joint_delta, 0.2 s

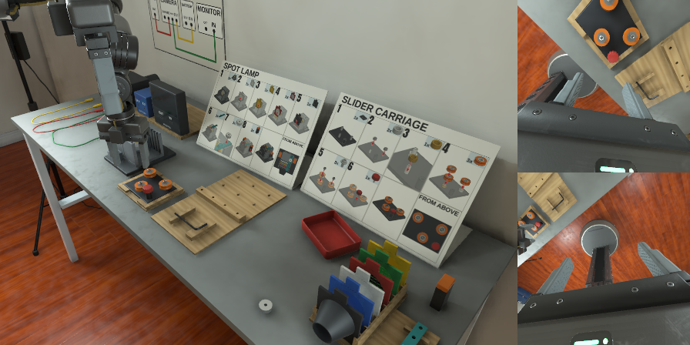R joints 126 24 -83 130 -84 39 -160, 360 -141 476, 0 0 -100, 0 -100 0, 110. L joints 93 31 -122 126 -63 -16 -120, 387 223 142, 1 0 -100, 85 -53 1, 68. Torso joints 853. Base. Camera 346 -700 680, 33 77 -55, 92 -40 0

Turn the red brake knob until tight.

R500499500499500500499500 L514495506526488510531505 B500500500
